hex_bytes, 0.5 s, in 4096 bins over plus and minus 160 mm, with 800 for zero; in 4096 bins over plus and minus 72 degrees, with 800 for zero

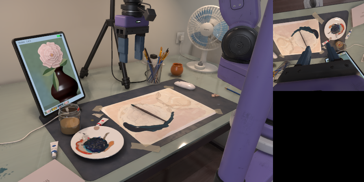R -3 198 681, 3 100 -4, -73 0 -68, 52. Camera 468, 3 42 91, 100 -7 0

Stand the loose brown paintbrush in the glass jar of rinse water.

7F0371C4E8128487969DA
